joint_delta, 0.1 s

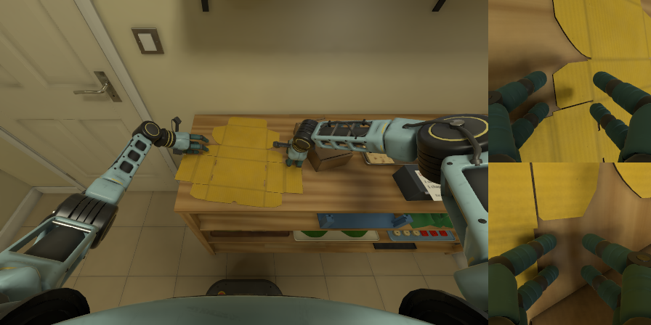R joints 84 28 -122 73 74 -44 66, 599 -196 881, 34 -4 -94, 93 -12 34, 23, tips 19 -20 131, 19 20 131, -19 20 131, -19 -20 131. L joints 39 21 -26 51 73 -60 75, 638 179 899, 37 -60 -71, -24 -80 55, 44, tips 19 30 131, 19 -30 131, -19 -30 131, -19 30 131. Torso joints 812. Base. Head 0 54. Camera 127 0 1502, 58 0 -81, 0 -100 0

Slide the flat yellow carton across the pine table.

R509510491550464490551502t500498500i500500500m500500500r500499500 L440531499607484505557501t500501500i500499500m500497500r500500500 B500500500
